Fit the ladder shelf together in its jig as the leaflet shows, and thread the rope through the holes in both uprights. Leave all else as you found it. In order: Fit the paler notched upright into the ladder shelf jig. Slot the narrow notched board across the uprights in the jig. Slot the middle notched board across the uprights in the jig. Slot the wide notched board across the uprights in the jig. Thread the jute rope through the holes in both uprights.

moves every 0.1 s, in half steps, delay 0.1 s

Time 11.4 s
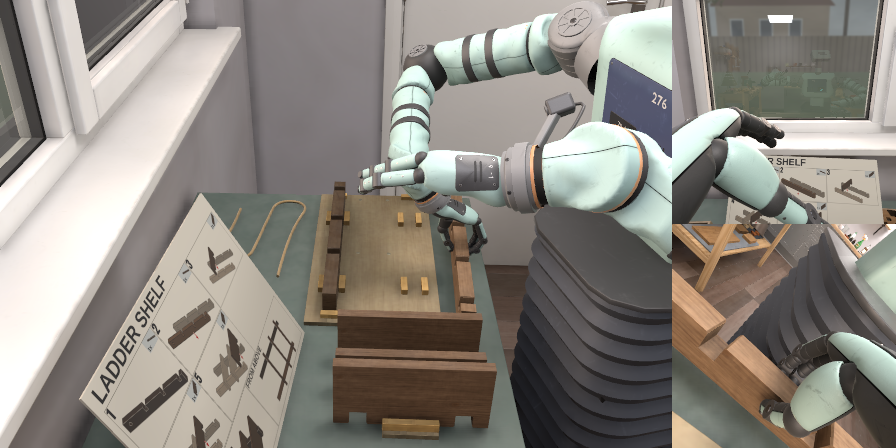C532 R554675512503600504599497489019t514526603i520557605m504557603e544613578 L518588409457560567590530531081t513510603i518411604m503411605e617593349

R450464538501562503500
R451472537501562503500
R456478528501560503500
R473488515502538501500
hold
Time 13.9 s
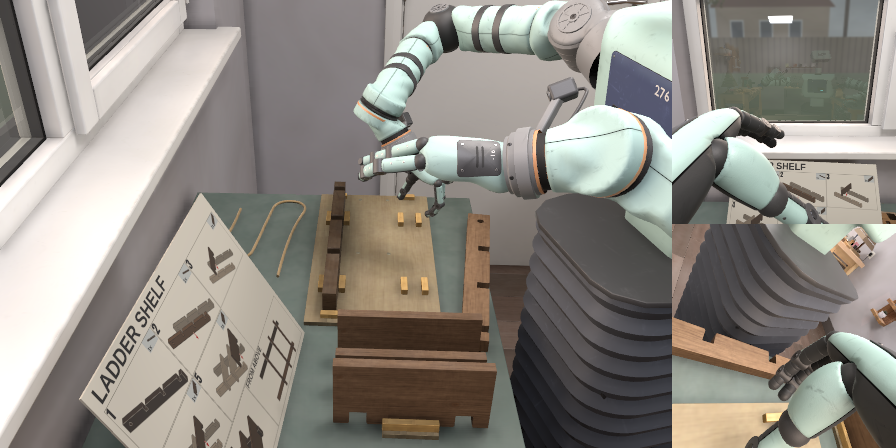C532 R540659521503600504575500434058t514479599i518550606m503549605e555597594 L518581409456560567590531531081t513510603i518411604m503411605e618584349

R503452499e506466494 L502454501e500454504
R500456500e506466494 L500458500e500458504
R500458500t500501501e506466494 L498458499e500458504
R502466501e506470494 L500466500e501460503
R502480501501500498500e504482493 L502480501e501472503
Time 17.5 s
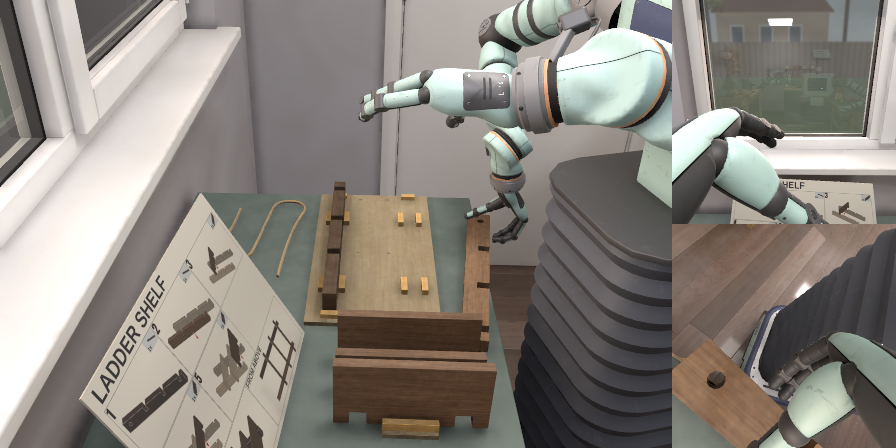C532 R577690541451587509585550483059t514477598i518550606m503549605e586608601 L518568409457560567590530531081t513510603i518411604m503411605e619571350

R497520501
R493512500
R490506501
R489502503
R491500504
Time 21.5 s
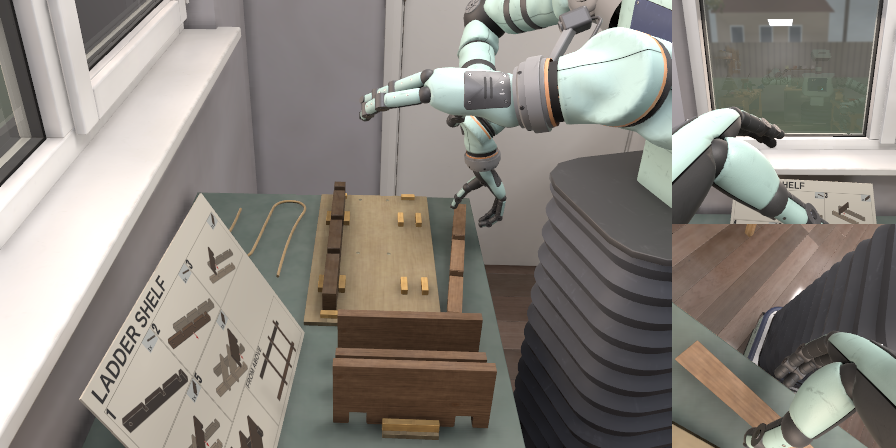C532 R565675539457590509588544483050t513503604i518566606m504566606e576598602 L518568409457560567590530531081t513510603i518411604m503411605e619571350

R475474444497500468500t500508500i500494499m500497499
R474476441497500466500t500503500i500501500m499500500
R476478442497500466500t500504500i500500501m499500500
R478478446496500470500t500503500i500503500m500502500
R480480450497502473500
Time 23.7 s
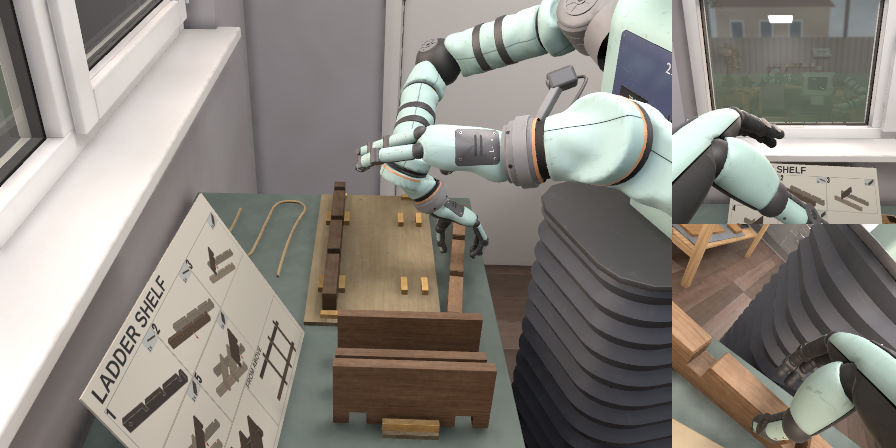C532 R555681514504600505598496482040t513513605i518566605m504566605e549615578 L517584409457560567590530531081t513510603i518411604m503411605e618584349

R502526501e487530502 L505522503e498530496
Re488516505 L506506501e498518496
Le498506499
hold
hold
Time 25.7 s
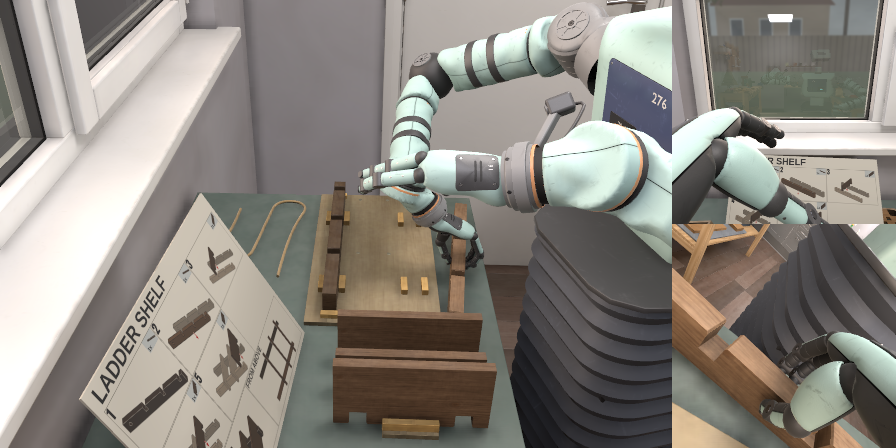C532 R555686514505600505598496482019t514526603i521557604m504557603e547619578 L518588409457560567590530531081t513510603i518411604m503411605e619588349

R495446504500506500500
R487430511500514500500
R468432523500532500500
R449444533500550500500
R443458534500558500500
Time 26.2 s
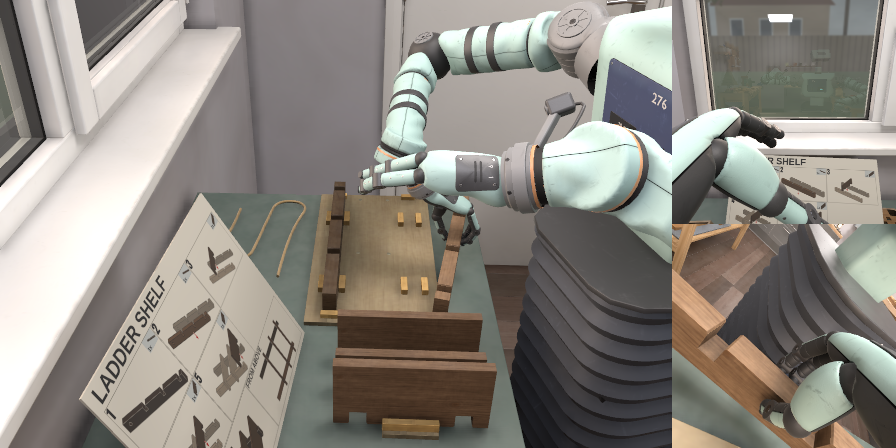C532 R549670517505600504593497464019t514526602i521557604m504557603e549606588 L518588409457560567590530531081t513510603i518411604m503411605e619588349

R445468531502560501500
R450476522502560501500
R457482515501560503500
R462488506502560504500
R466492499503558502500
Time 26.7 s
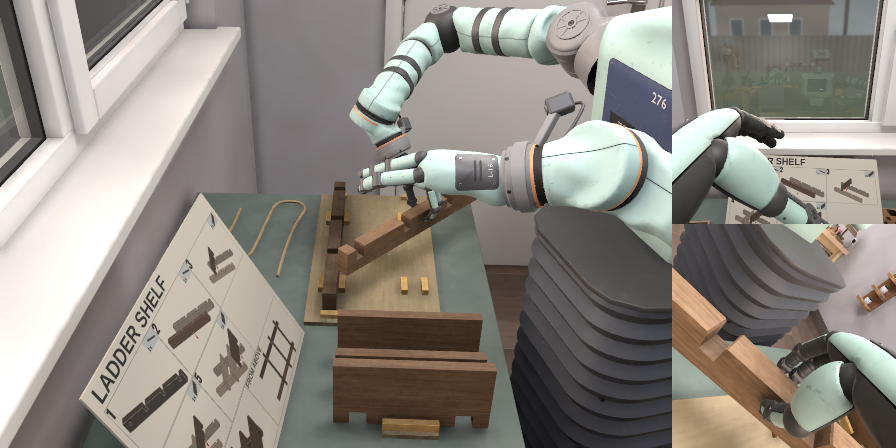C532 R537664523506600502563498423019t514526602i521557604m504557603e556600596 L518588409457560567590530531081t513510603i518411604m503411605e619588349

R468496496503558502500
R471498495503560502500
R474498492503560502500
R478498494503560502500
R480498495503560502500
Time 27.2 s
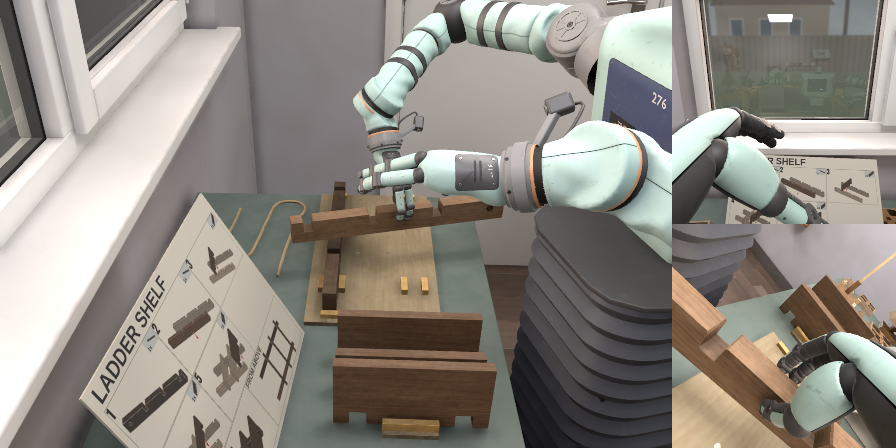C532 R527664522506600503512502401019t514526602i521557604m504557603e560597600 L518588409457560567590530531081t513510603i518411604m503411605e619588349

R484500496504560500500
R487500495504560500500
R490502497503558499500
R493502500503560499500
R498504503504560498500
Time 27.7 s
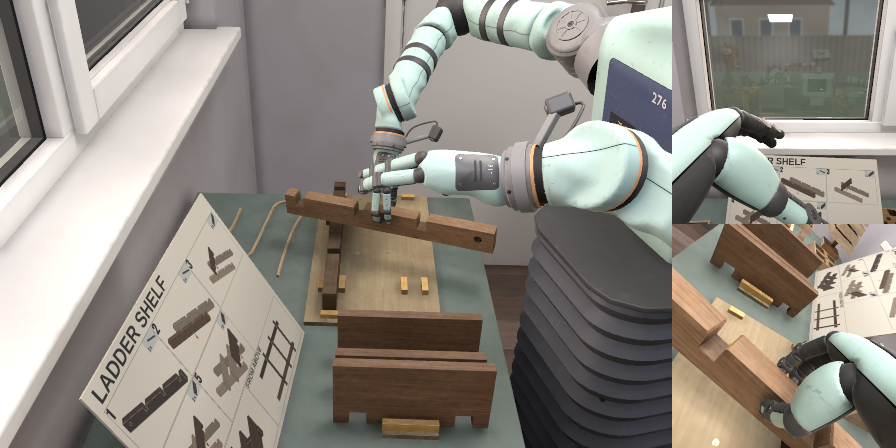C532 R522665521508600503451506413019t514526602i521557604m504557603e562594601 L518588409457560567590530531081t513510603i518411604m503411605e619588349

R504506505504560498500
R511508509504560498500
R522512515502562497500
R530516520501562498500
R535522523501560498500
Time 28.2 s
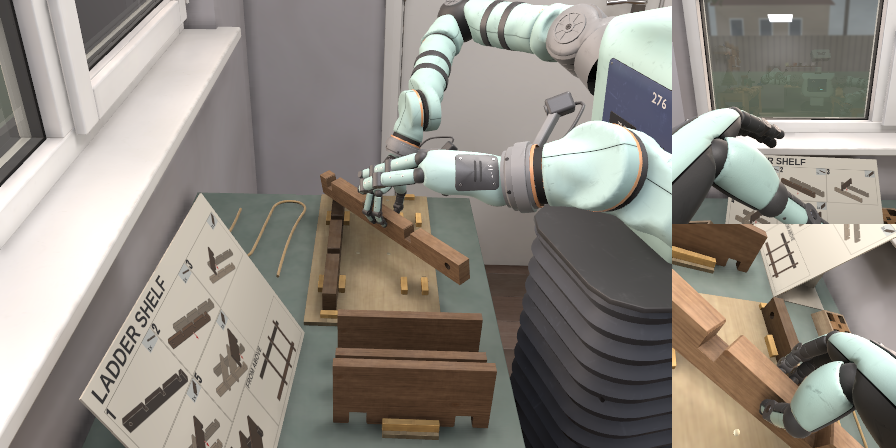C532 R525668524512599500412510454019t514526602i521557604m504557603e564599602 L518588409457560567590530531081t513510603i518411604m503411605e619588349

R539528525502558497500
R535530523501552498500
R530530520501542498500
R524524514499530497500
R516516509500518500500
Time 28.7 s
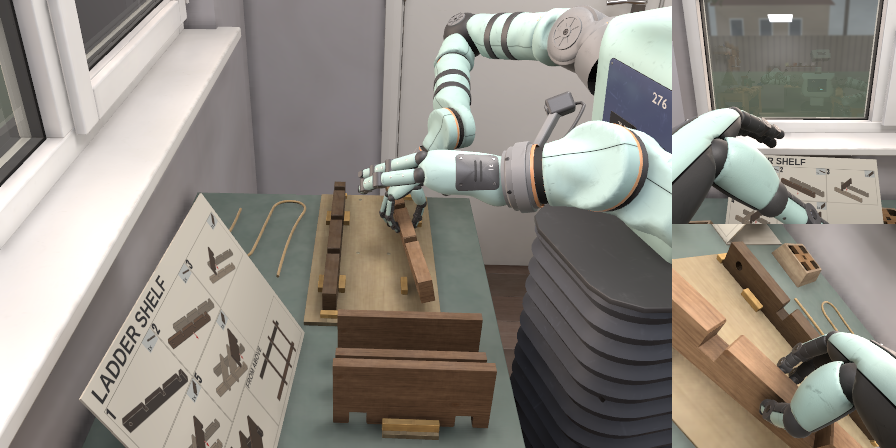C532 R534677530512599495401512498019t514526602i521557604m504557603e567609602 L518588409457560567590530531081t513510603i518411604m503411605e618588349

R509506505500508500500
R505500503
R502498501500502500500
hold
hold
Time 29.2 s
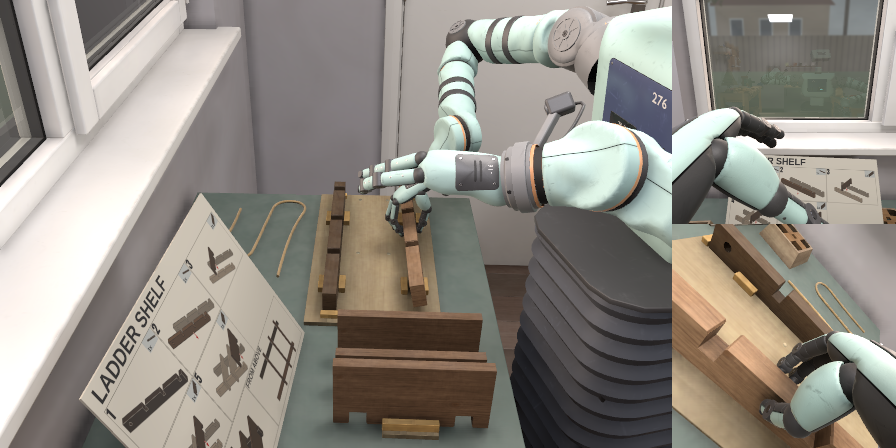C532 R535679531512599494401512505019t514526602i521557604m504557603e568610602 L518588409457560567590530531081t513510603i518411604m503411605e618588349

hold
hold
R503496499
hold
R503496499
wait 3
R502498501
R502498501502502501500e493498496
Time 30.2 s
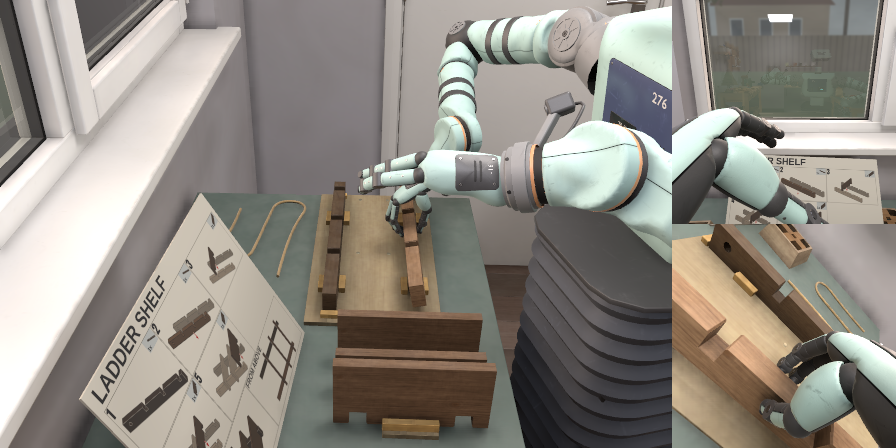C532 R535679530512599494401512505019t514526602i521557604m504557603e568610602 L518588409457560567590530531081t513510603i518411604m503411605e618588349

R503498502
R503500502502502501500
R502500501
R503500499
R503502499
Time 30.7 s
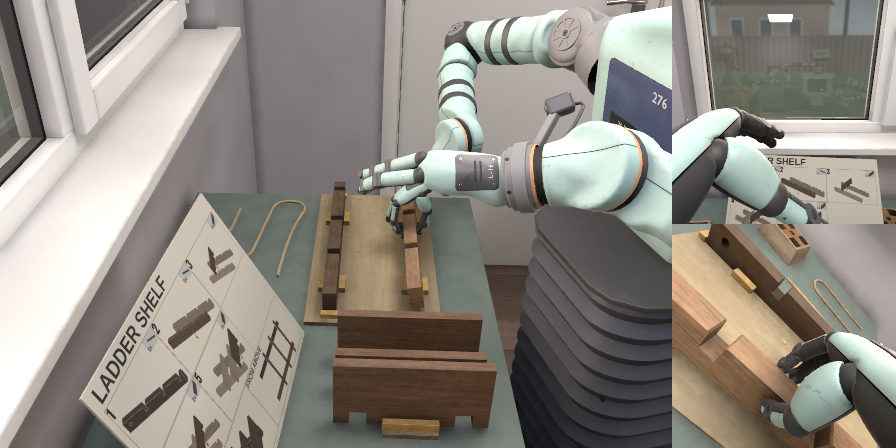C532 R535679531511599495401512507019t514526602i521557604m504557603e567611602 L518588409457560567590530531081t513510603i518411604m503411605e618588349

R500504500
R499504502
R499502502
R500502500501500503500
R503502499500500507500
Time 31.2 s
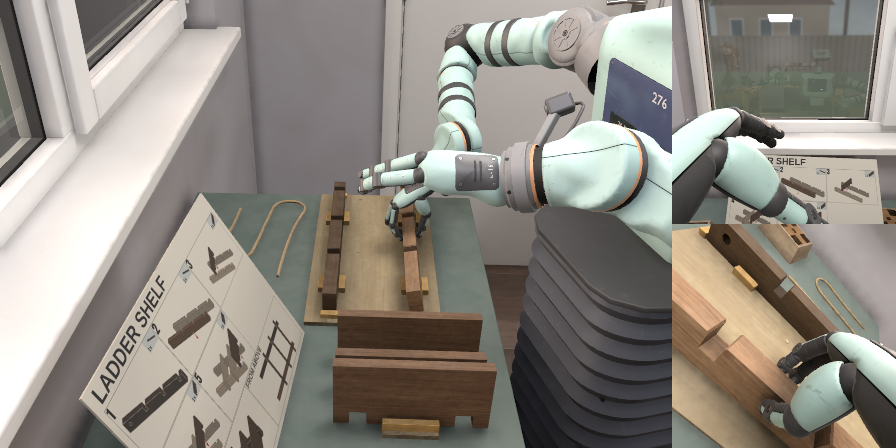C532 R535681531511599495401512507019t514526602i521557604m504557603e567612601 L518588409457560567590530531081t513510603i518411604m503411605e618588349

R507504500501500514500
R511506501501500519500
R511506501500500521500
R510504499501500519500
R507502500501500514500
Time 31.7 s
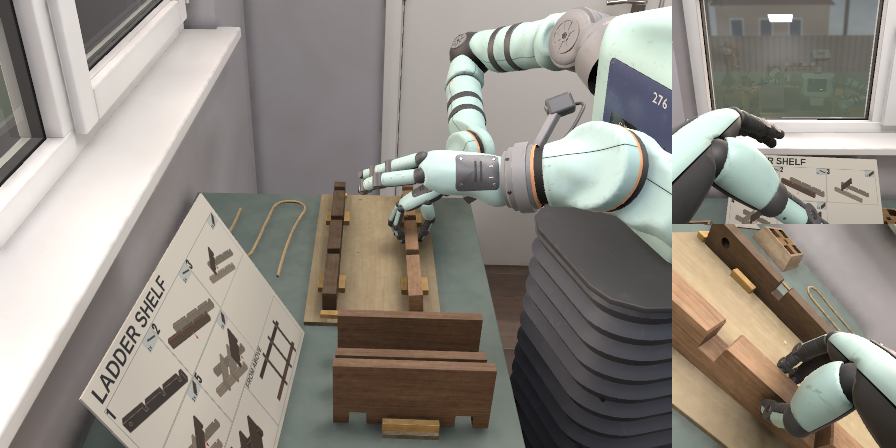C532 R536683531498600495400499507019t514526602i521557604m504557603e571617602 L518588409457560567590530531081t513510603i518411604m503411605e618588349

hold
R504498500
hold
R502498501t501516494i499492498m500492497
Rt500507498i500496499m500496499
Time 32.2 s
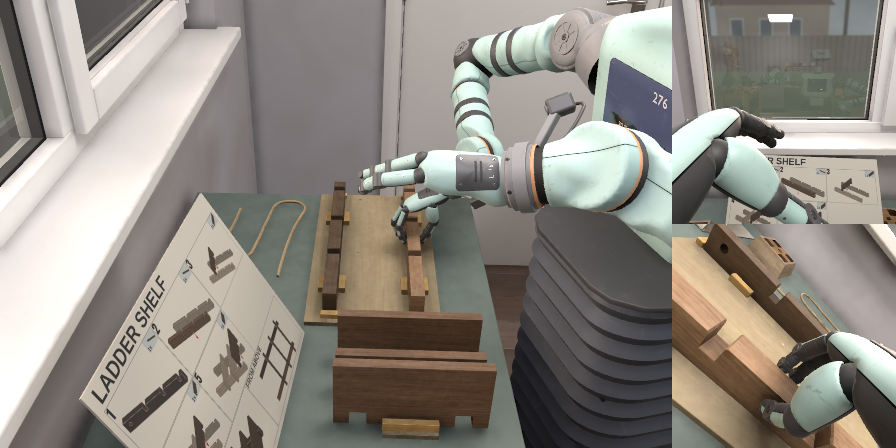C532 R536684530492600496401492507019t514526602i521557604m504557603e573619602 L518588409457560567590530531081t513510603i518411604m503411605e618588349

Rt500499500i500501500m500501500
R502496501
R502494501t500499500i500502500m500502500
R500488500500500496500t500498500i500502500m500502500
R497478501500500488500t500498500i500502500m500502500
R488464489500494484500t500498500i500501500m500501500
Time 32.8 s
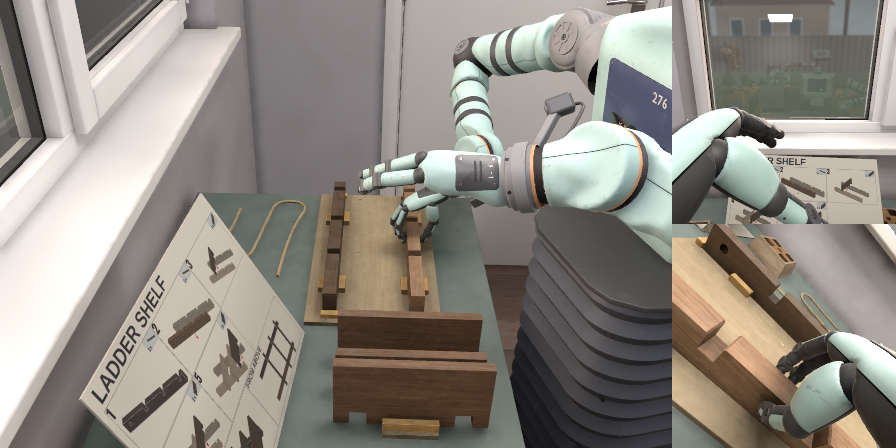C532 R536682530495600496400495507024t514523603i521560604m504560604e571617602 L518588409457560567590530531081t513510603i518411604m503411605e618588349

R477448471501484482500i500499500m500499500
R464440447504470493500i500498500m500498500 L502498501
R453442420508458507500t500496501i499500501m500500501e436494454
R459450407507452516500t499495501i498502501m500502501e436506443
R473456402506450517500i497502501
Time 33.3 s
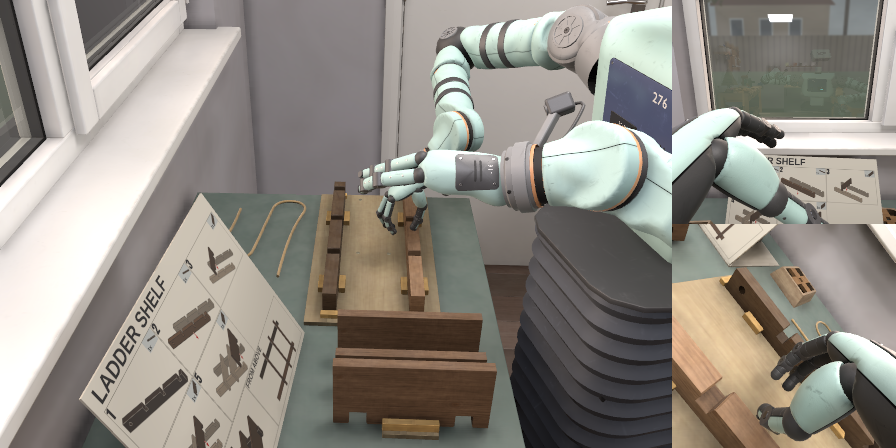C532 R529670519502600500401502486026t514521603i521559604m504560604e560612596 L518588409457560567590530531081t513510603i518411604m503411605e618588349

R491462403504450516500t499497501i498502500
R507466403504450516500m499501501
R516470403504450516500i499501500
R518472404503450515500e460504438
R516474403503448515500e461496436
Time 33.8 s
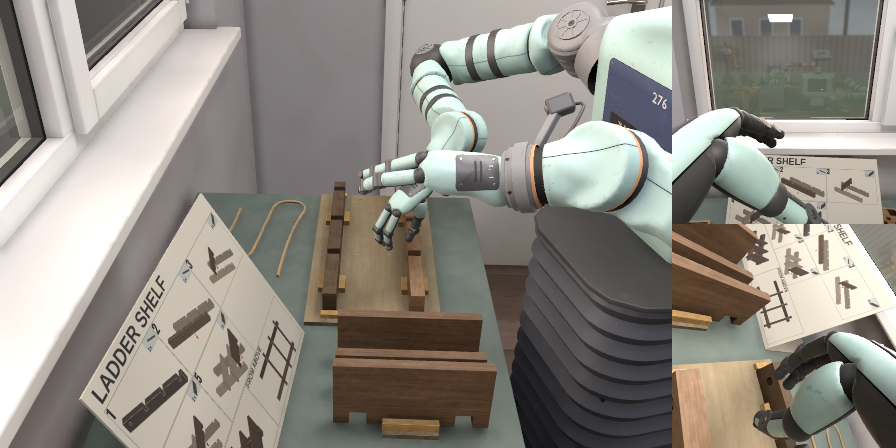C532 R526661492486599503419490442033t513516604i518562605m503562605e547616580 L518588409457560567590530531081t513510603i518411604m503411605e619588349

R514478402503448515500e463494432
R512482403504450514500
R509488404505450512500
R504494405505448512500
R497500404505448512500
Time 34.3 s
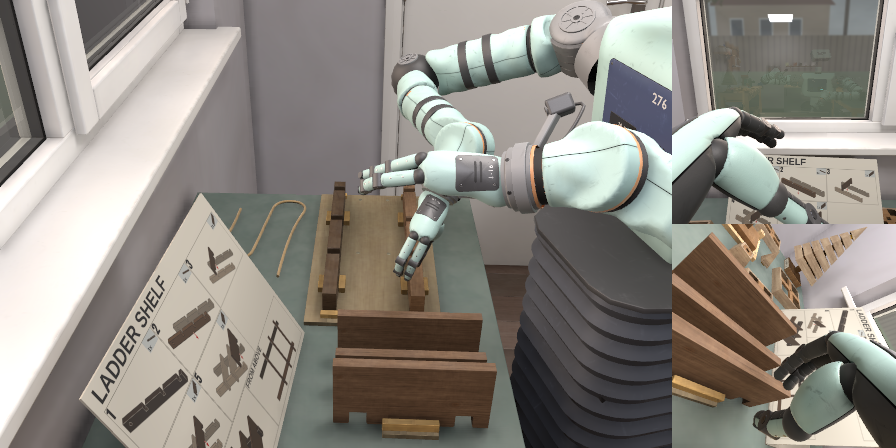C532 R528656465472596497458485411034t513516604i518563605m503562605e536614560 L518588409457560567590530531081t513510603i518411604m503411605e618588349

R496504410506452510500
R495506421507458508500
R494506441504468505500
R496504463502480504500
R498500483501490503500
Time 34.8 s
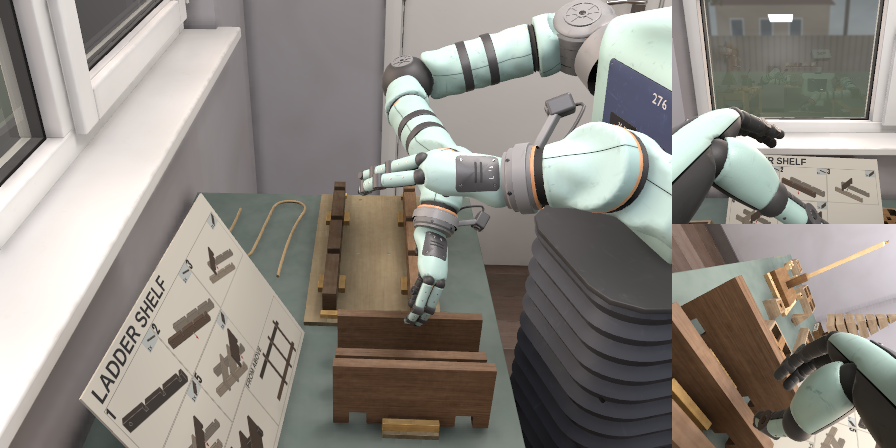C532 R526658441466594490501490401034t513516604i518563605m503562605e531608540 L518588409457560567590530531081t513510603i518411604m503411605e619588349

hold
hold
R501498503
hold
R501504503
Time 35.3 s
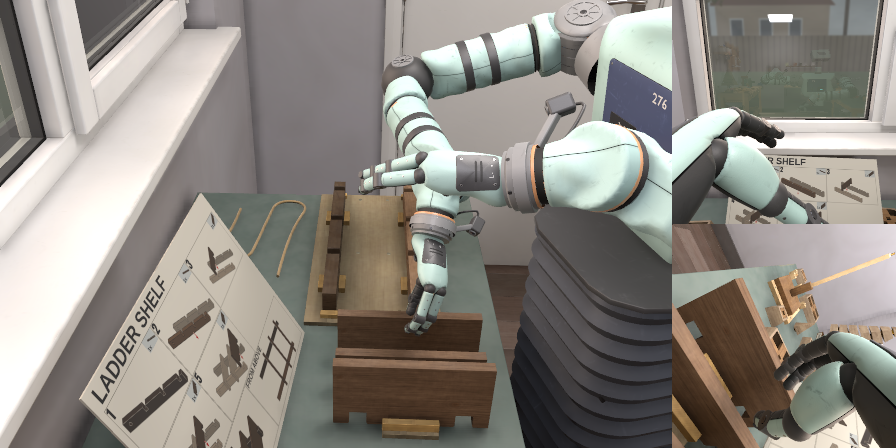C532 R526658439466593489504490401034t513516604i518563605m503562605e531608539 L518588409457560567590530531081t513510603i518411604m503411605e619588349

R502514504
R502528504
R501542503
R502552501
R502554501
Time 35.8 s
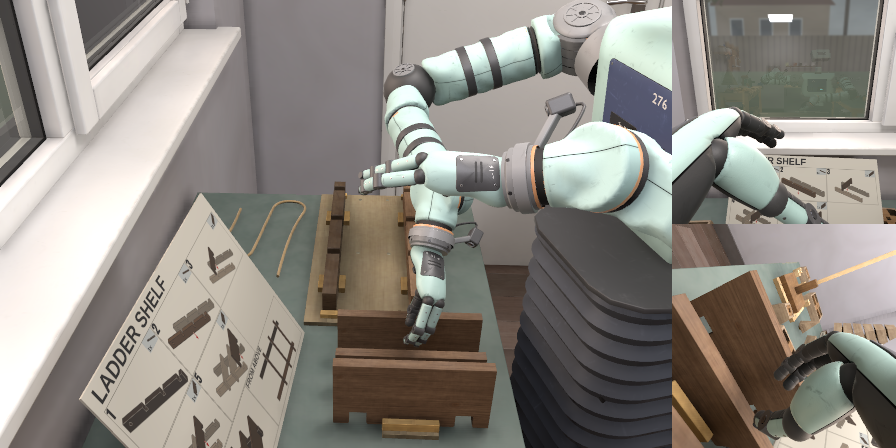C532 R526665439466593490503490401034t513516604i518563605m503562605e532612539 L518588409457560567590530531081t513510603i518411604m503411605e619588349

R501546503
R502536504
R502526504
R502520501
R502512501
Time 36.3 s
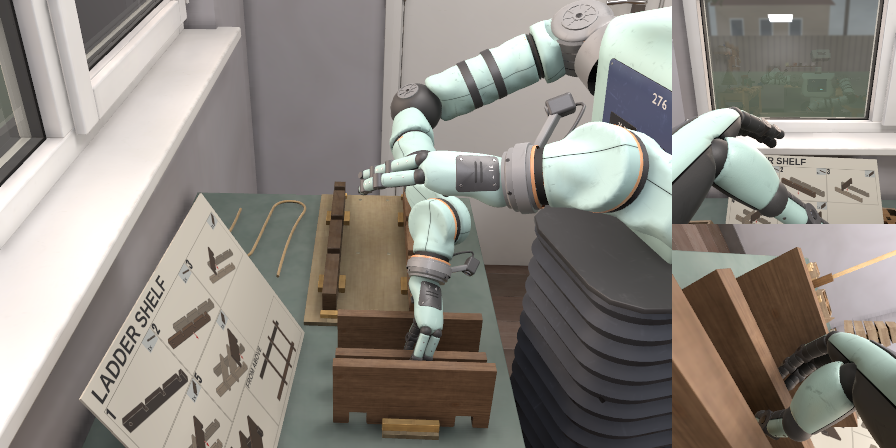C532 R526677439466593490504490401034t513516604i518563605m503562605e536621538 L518588409457560567590530531081t513510603i518411604m503411605e619588349

hold
hold
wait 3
R502496504
Re496490500
hold
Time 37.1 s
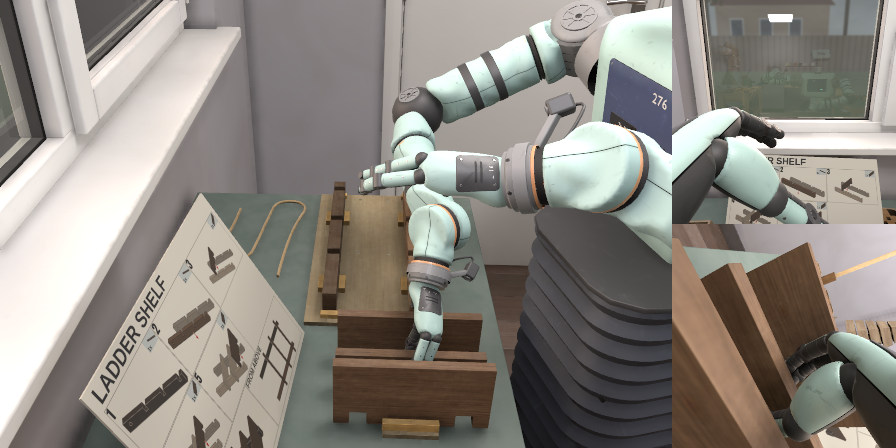C532 R526679439466593489504490401034t513516604i518563605m503562605e536621538 L518588409457560567590530531081t513510603i518411604m503411605e619588349

hold
Rt500503500i500497500m500498500
Rt500508501i501495501m500495501
R501496503t501515498i501490498m500491497
Rt502519495i501490498m501491497
Rt503519494i500490498m501491497
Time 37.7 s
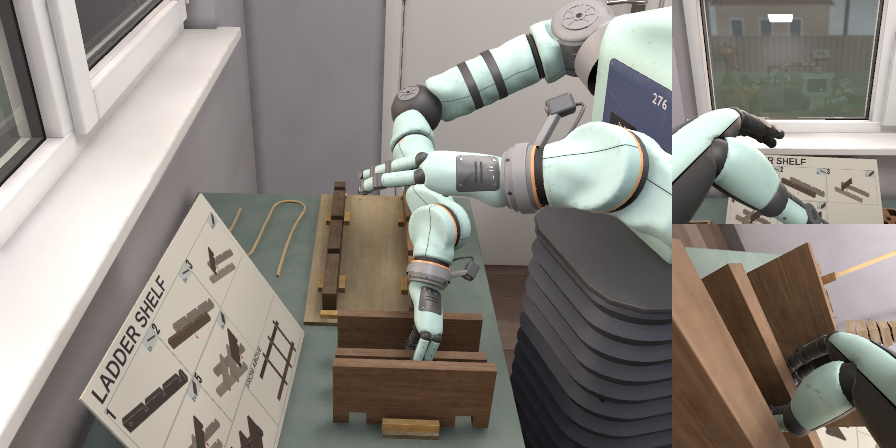C532 R526679439466593490504490401017t513526604i519555605m503556604e536620538 L518588409457560567590530531081t513510603i518411604m503411605e619588349

Rt503518492i500491497m501491496
Rt502518492m500491496
hold
hold
R502482501i499491497
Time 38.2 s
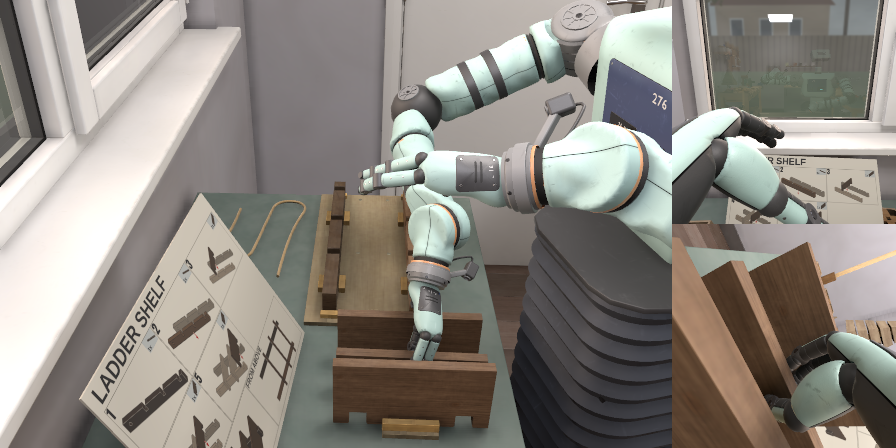C532 R526679439466593490504490401010t515530603i520554604m504553603e536620538 L518588409457560567590530531081t513510603i518411604m503411605e619588349

R502464501t501517492
R501438503
R501412505
R502396513
R498396527
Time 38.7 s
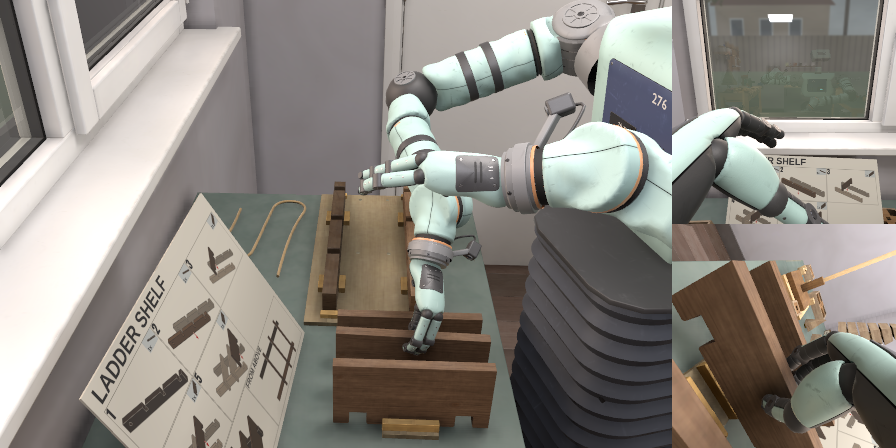C532 R526664440466593489504490401010t515530602i520554604m504553603e531609540 L518588409457560567590530531081t513510603i518411604m503411605e619588349

R492420567
R486450605
R485476627499500497500
R484492636
R483498638
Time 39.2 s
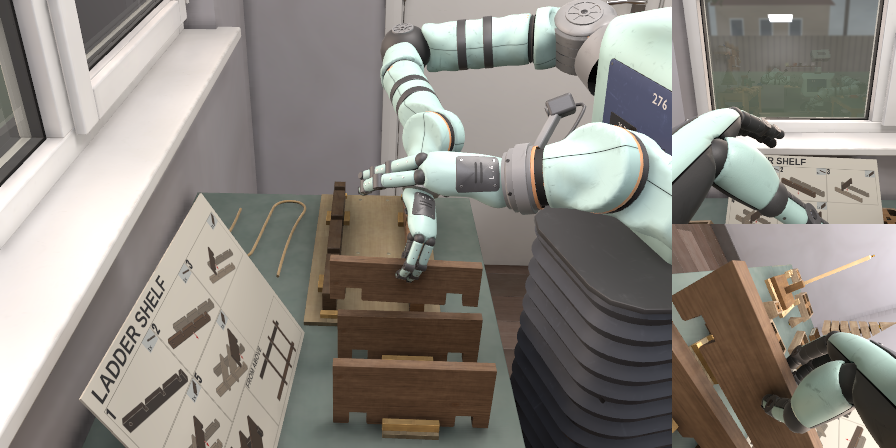C532 R523649463466593489504489401010t515530602i520554604m504553603e535597567 L518588409457560567590530531081t513510603i518411604m503411605e619588349

R484498636501500498500
R484500636502500497500
R482502635
R485514627501500498500
R485530614
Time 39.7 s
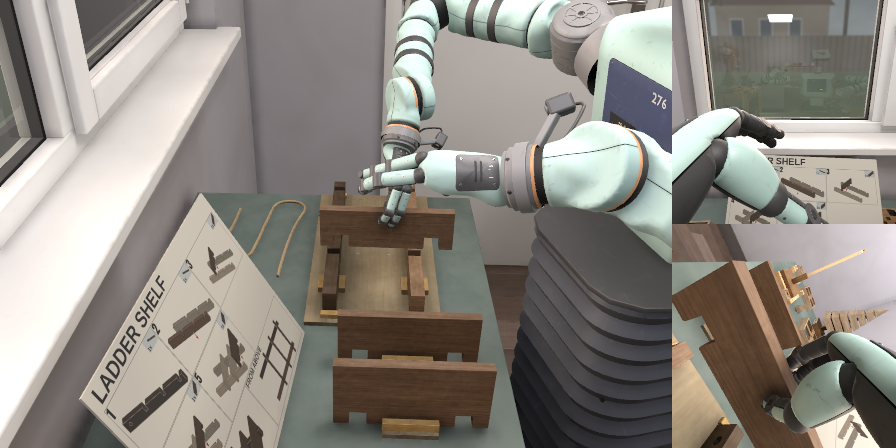C532 R519649499467594489504489401010t515530602i520554604m504553603e553584594 L518588409457560567590530531081t513510603i518411604m503411605e619588349

R489554584e532494528
R493570549e504516505
R497560521e493526496
R501538505
R503516502
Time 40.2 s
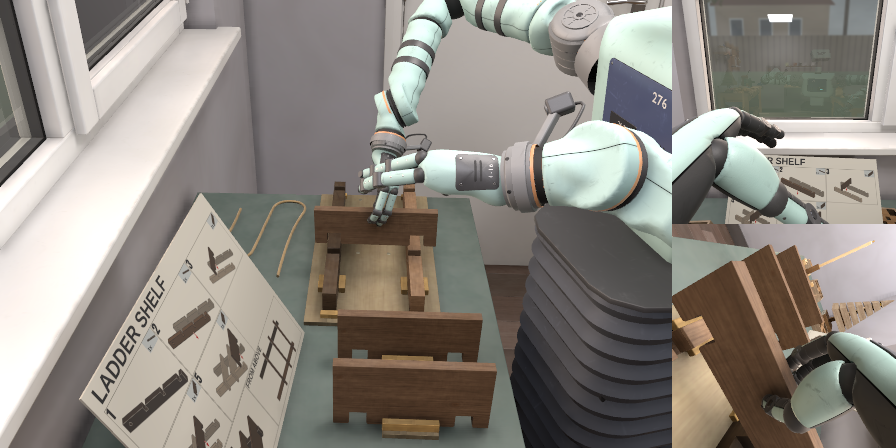C532 R516663515468594489504489401010t515530602i520554604m504553603e557585598 L518588409457560567590530531081t513510603i518411604m503411605e618588349

R503502502
hold
hold
hold
hold
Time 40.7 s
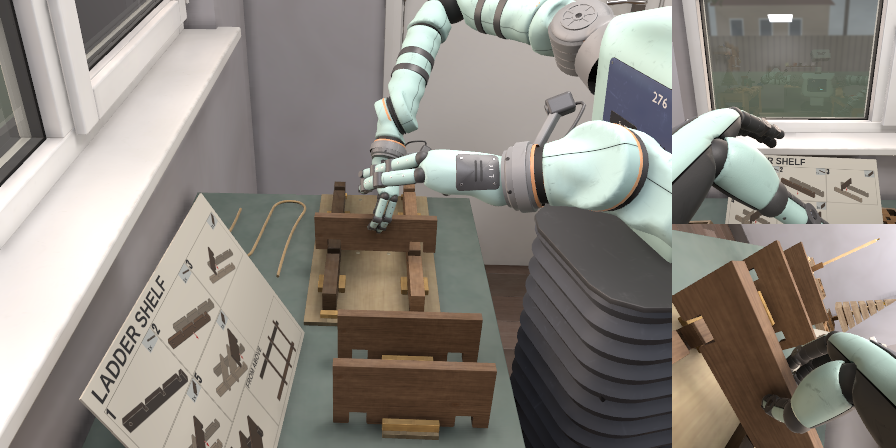C532 R516666515468594489504490401010t515530602i520554604m504553603e556587597 L518588409457560567590530531081t513510603i518411604m503411605e619588349

R502498497
hold
hold
hold
R502500501499498502500
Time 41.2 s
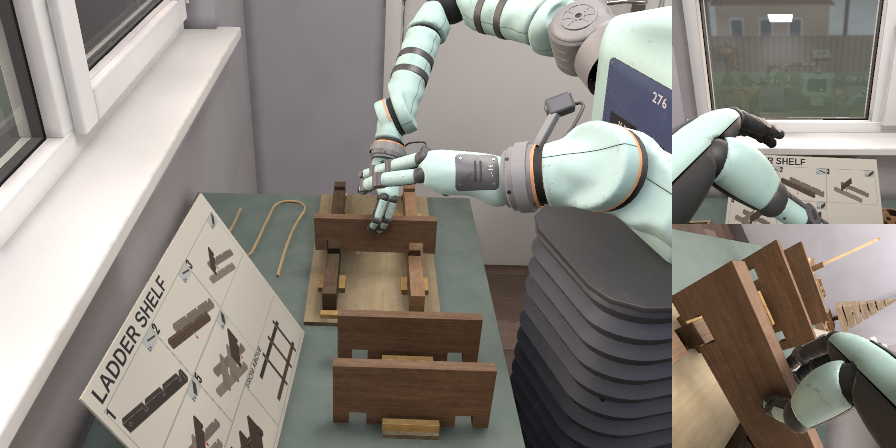C532 R516666515468594489504490401010t515530602i520554604m504553603e556587597 L518588409457560567590530531081t513510603i518411604m503411605e619588349

R501506503501494503500
R502512501
R502516501499496502500
R503518502
R503518502500500500500
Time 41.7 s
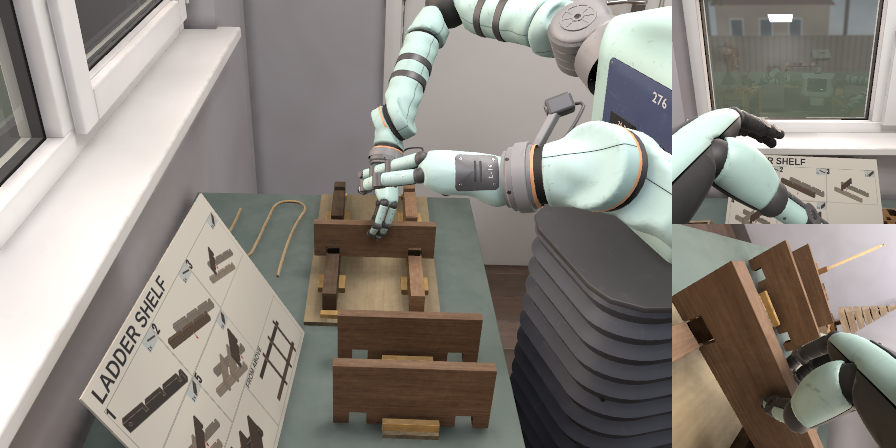C532 R516670515467594488508490401010t515530602i520554604m504553603e556590597 L518588409457560567590530531081t513510603i518411604m503411605e619588349

R503518499
R503518499
R502518501
R503518499
R503518499
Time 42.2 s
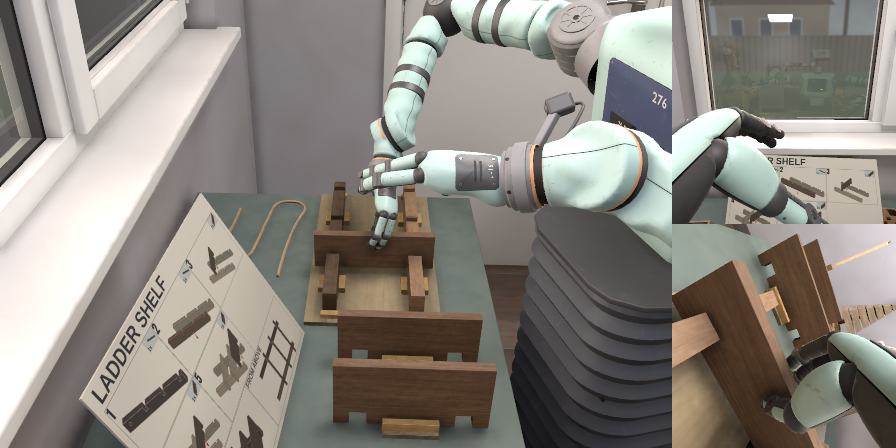C532 R516676515467594488507490401010t515530602i520554604m504553603e554594595 L518588409457560567590530531081t513510603i518411604m503411605e619588349

R502514501
R502506501
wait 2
Rt500509497i499495499m500496499
R503496499t501500500i500499500m500499500
R503494499t500499500i500501500m500501500
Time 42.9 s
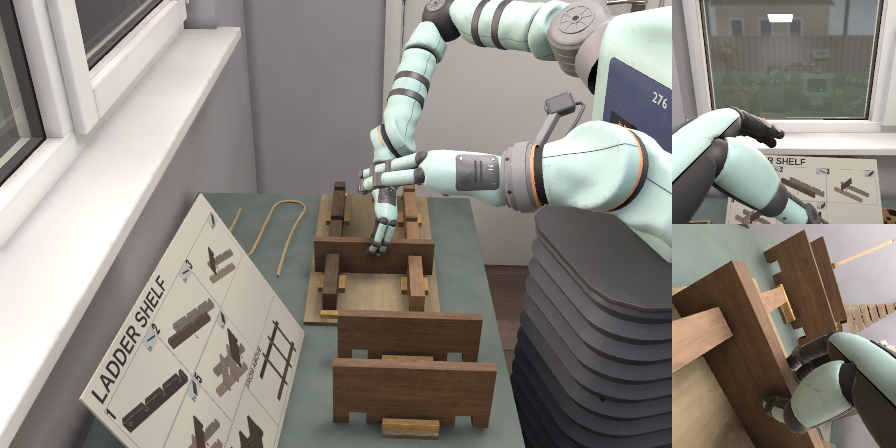C532 R516679515467594488507490401011t515530602i520554604m504553603e554595595 L518588409457560567590530531081t513510603i518411604m503411605e619588349

R503490499t500499500i500502500m500502500
R503478499t500499500i500502500m500502500
R504462498t500498500i500503500m500503500
R505438482t499490501i500506501m500506501
R511424460t498490501i499505500
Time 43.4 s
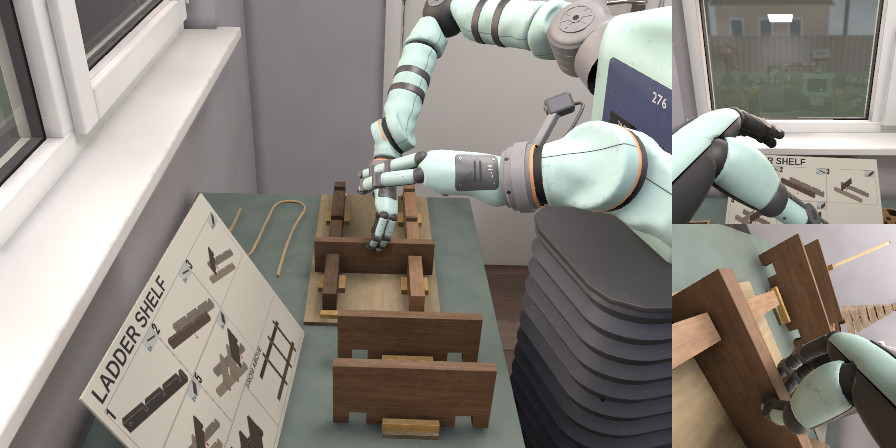C532 R516673515467594488507490401017t515527603i520558605m503556604e555590596 L518588409457560567590530531081t513510603i518411604m503411605e619588349

R518434425t498491501m500505501
R521450390500502500500i498501500
R522462377500504500500
R523470375
R525478376499502502500
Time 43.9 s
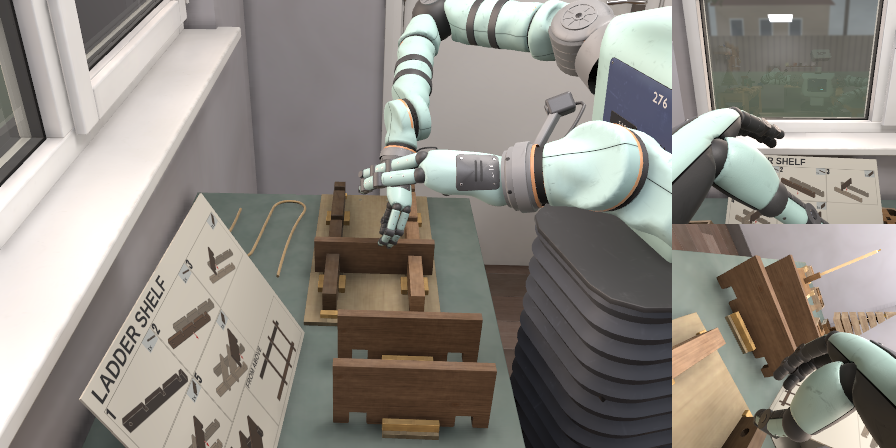C532 R520659493467594489507491401032t513517604i518562605m503562605e547595587 L518588409457560567590530531081t513510603i518411604m503411605e618588349

R526486381499504502500i500501500
R525496392
R522502405
R517506429
R511506456
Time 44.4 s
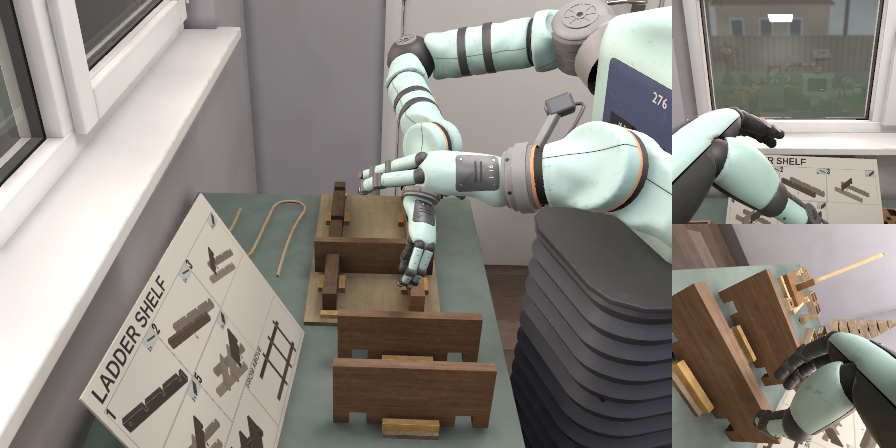C532 R526657461466593490504491401033t513517604i518563605m503562605e534607561 L518588409457560567590530531081t513510603i518411604m503411605e619588349

R505502482
hold
R502498504
hold
hold
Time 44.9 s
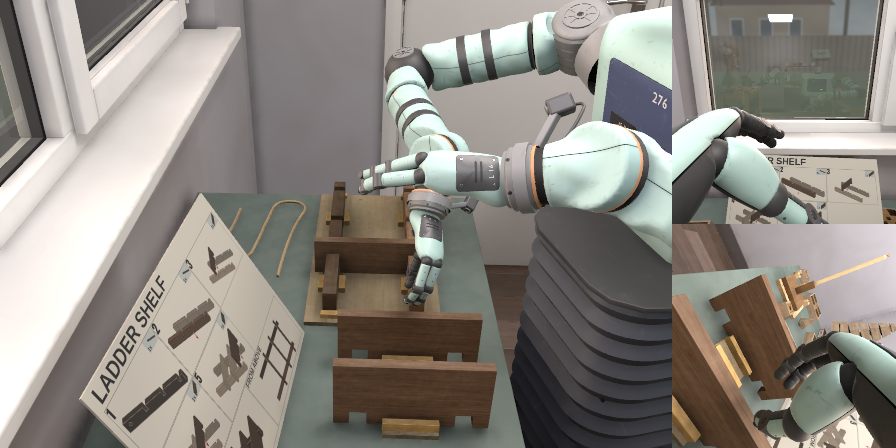C532 R527658455466593489505490401033t513517604i518563605m503562605e533609555 L518588409457560567590530531081t513510603i518411604m503411605e619588349

hold
R501498503
R501498505
hold
hold
hold
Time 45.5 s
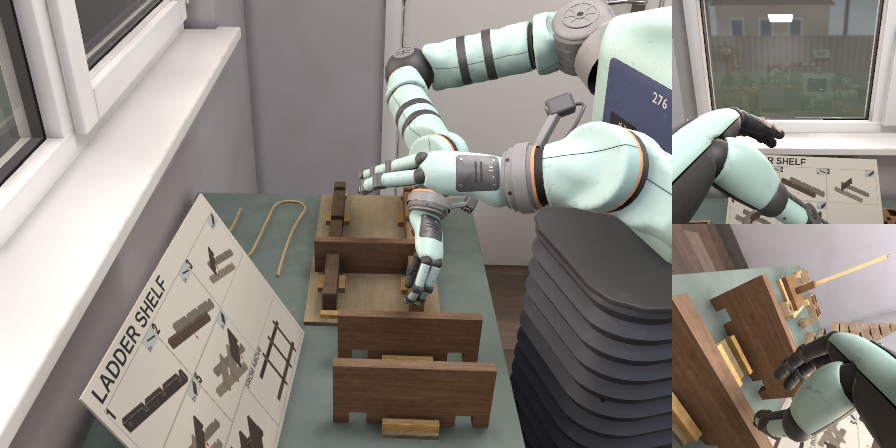C532 R527658456466593489505490401033t513517604i518563605m503562605e534609556 L518588409457560567590530531081t513510603i518411604m503411605e619588349

R502508501
R502522501
R501536503
R501546503
R502546504
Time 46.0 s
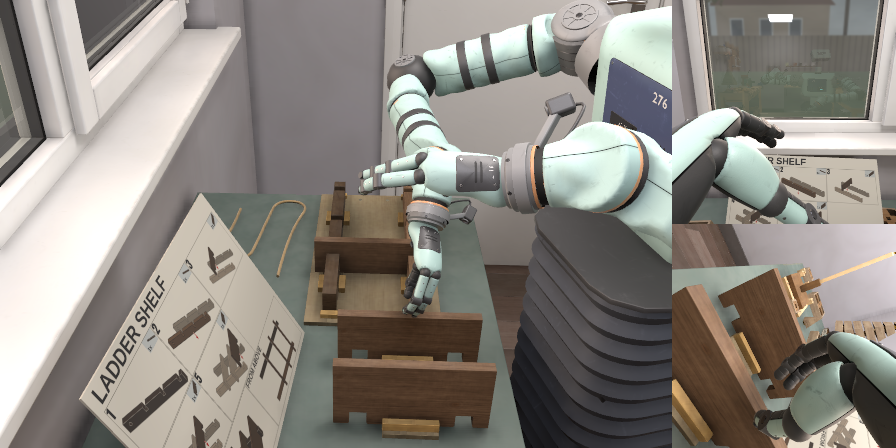C532 R527665455466593490505491401033t513517604i518563605m503562605e535613555 L518588409457560567590530531081t513510603i518411604m503411605e619588349

R501536503
R502528501
R503522502500502500500
R503510502
hold
